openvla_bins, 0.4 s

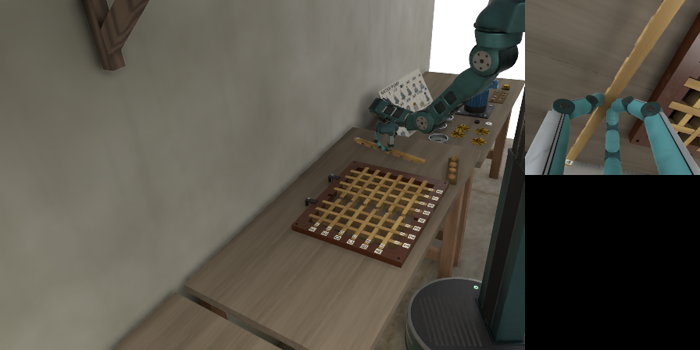R 566 -121 1984, 11 84 53, -73 43 -53, 8, tips 0 -23 153, 6 3 148, -6 3 149. Base. Camera 1072, -12 -84 -52

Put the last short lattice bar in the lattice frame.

91 144 103 135 202 182 40 128 128 128 129 127 129 127 127 128 128 128 128
